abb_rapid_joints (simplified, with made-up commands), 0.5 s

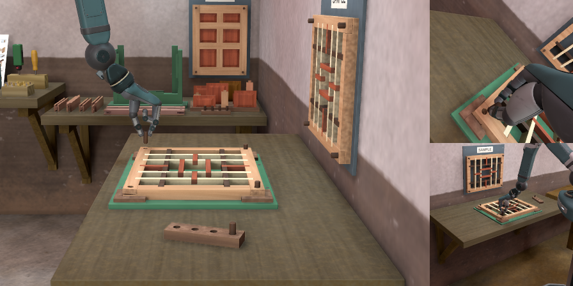R joints 30 41 130 -28 6, 471 -214 83, 4 5 -100, 83 -56 1, 1, tips 15 35 124, 16 57 126, 7 45 62. Torso joints 717. Base. Camera -619 -1349 413, 75 62 -22, 64 -77 1
MoveAbsJ [29.7,40.8,129.5,-27.8,5.7], v10, fine, tool0;
g_MoveTo 0.8;
Set_thumb [15.3,34.9,123.8];
Set_index [16.1,56.6,125.7];
Set_middle [6.8,44.9,62.3];
Set_torso [716.8];
Set_base [0.0,0.0,0.0];

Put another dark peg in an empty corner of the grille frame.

MoveAbsJ [29.2,42.1,128.8,-28.1,5.3], v20, fine, tool0;
g_MoveTo 0.0;
Set_thumb [16.1,41.8,121.8];
Set_index [17.2,48.5,122.6];
Set_middle [6.8,44.8,62.2];
Set_base [0.2,0.0,0.0];
